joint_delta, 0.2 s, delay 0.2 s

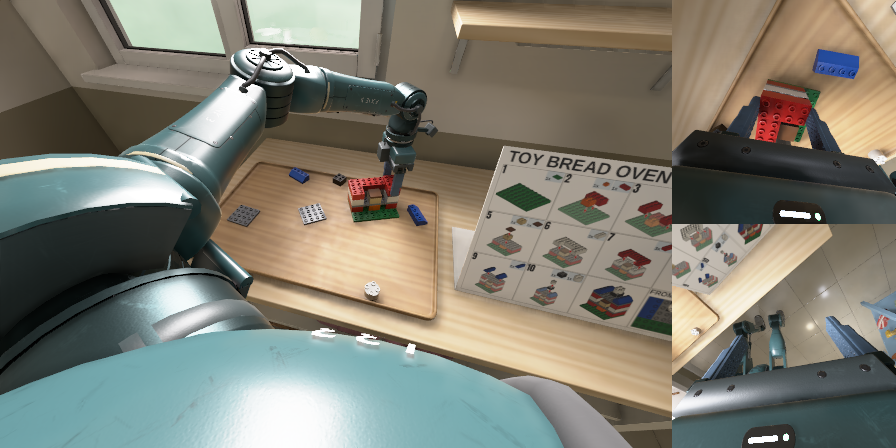R joints -21 137 35 106 -47 83 -143, 396 -264 329, 0 0 -100, 0 -100 0, 110. L joints 95 33 -112 61 -76 75 -17, 590 276 80, 0 -1 -100, -67 -74 1, 62. Torso joints 369. Base. Head 40 48. Camera 90 51 495, 52 43 -74, 64 -77 0

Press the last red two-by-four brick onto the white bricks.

R495504501495501500498500 L482493500484498488492490
